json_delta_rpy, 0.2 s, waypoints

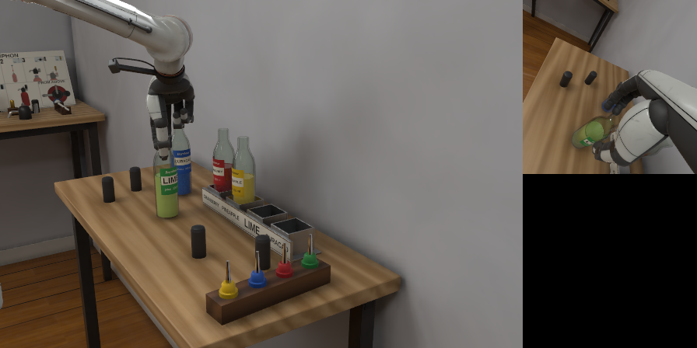R 593 83 178, -1 0 -100, 38 93 -1, 69, tips 22 21 176, 33 112 178, 9 111 178, -14 57 94, -30 55 85. Base. Camera 91 -1099 507, 53 80 -30, 83 -55 -1

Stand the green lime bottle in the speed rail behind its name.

{"arm": {"position": {"x": -0.2, "y": 0.3, "z": -24.7}, "rotation": {"roll": 0.0, "pitch": -0.2, "yaw": 0.0}, "grip": 0.45, "thumb": {"thumb_x": -1.0, "thumb_y": 4.0, "thumb_z": 0.0}, "index": {"index_x": 0.0, "index_y": -4.9, "index_z": 0.0}, "middle": {"middle_x": 0.0, "middle_y": -4.9, "middle_z": 0.0}, "ring": {"ring_x": -0.1, "ring_y": 0.2, "ring_z": -0.4}, "little": {"little_x": 0.4, "little_y": -0.1, "little_z": 0.0}}, "base": {"forward": 0.0, "left": 0.2, "turn_left": 0.0}}
